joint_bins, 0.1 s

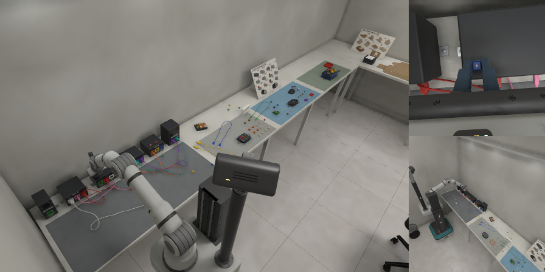R joints 88 61 69 -2 25 3, 89 -772 102, 0 -43 -90, -100 -2 1, 15. Torso joints 585. Base. Camera 410 422 1419, -55 -51 -66, -71 70 6

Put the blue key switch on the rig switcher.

128 128 128 128 128 128 68 128 128 128 128
